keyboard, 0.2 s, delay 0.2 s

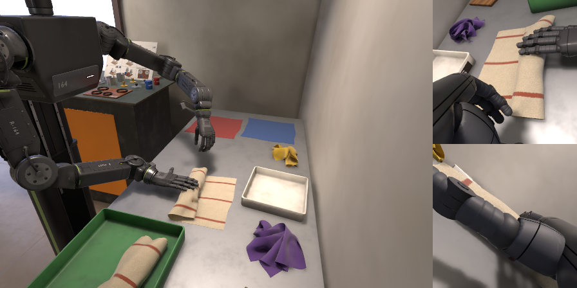R -114 590 697, 54 82 -15, 80 -57 -21, 81, tips 102 1 27, 22 120 82, 4 129 86, -15 121 83, -32 104 70. L -58 471 850, -25 97 7, -48 -19 85, 33, tips 13 -16 104, 18 -62 105, 3 -62 105, -11 -62 102, -23 -64 91. Base. Camera 1383, 1 48 88, 100 -3 0

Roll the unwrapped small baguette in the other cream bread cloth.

R> d4 s1 j1
